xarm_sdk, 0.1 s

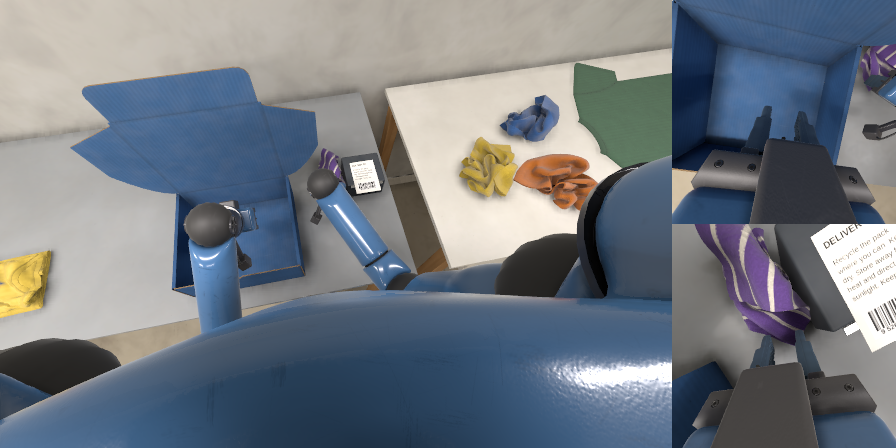R 522 -86 835, 39 -16 -91, -37 -93 0, 32. L 408 158 974, 44 0 -90, 0 -100 0, 35. Base. Camera 88 -12 1594, 39 -8 -92, -20 -98 0
right.set_servo_cartesian([522.0, -85.7, 834.7, -179.9, -24.9, -22.0])
right.set_gripper_position(292)
left.set_servo_cartesian([407.6, 157.9, 973.8, -179.8, -26.1, -0.3])
left.set_gripper_position(318)
base.move(0.0, 0.0, 0.0)

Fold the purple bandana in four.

right.set_servo_cartesian([524.6, -86.3, 826.1, -179.8, -25.0, -21.9])
left.set_servo_cartesian([407.5, 157.9, 973.8, -179.8, -26.1, -0.3])
